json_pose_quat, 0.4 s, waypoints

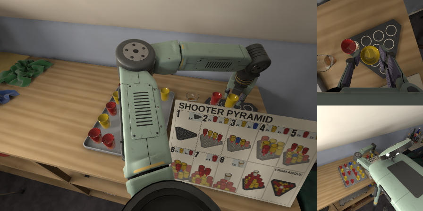R 770 -217 113, 31 -13 -94, -39 -92 -1, 46. Base. Head 12 48. Camera 233 16 585, 66 14 -74, 21 -98 0
{"arm": {"position": [0.770, -0.217, 0.113], "rotation": [0.031, 0.965, -0.198, 0.168], "gripper": 0.046}, "base": [0.000, 0.000, 0.000], "head": [0.210, 0.836]}

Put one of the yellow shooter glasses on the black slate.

{"arm": {"position": [0.796, -0.253, 0.092], "rotation": [0.032, 0.966, -0.192, 0.170], "gripper": 0.039}}
